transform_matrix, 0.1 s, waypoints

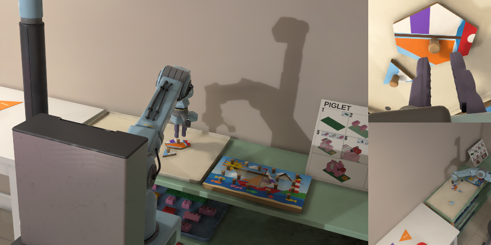R 736 131 56, -1 0 -100, 80 -60 -1, 22. Base. Camera -910 -489 859, 87 31 -39, 37 -93 7
matrix: 0.597 0.802 -0.008 0.736 0.803 -0.597 0.003 0.131 -0.003 -0.008 -1.000 0.056; gripper: 0.022
base: 0.000 0.000 0.000

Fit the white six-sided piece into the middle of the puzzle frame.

matrix: 0.597 0.803 -0.009 0.739 0.803 -0.597 -0.004 0.137 -0.008 -0.005 -1.000 0.041
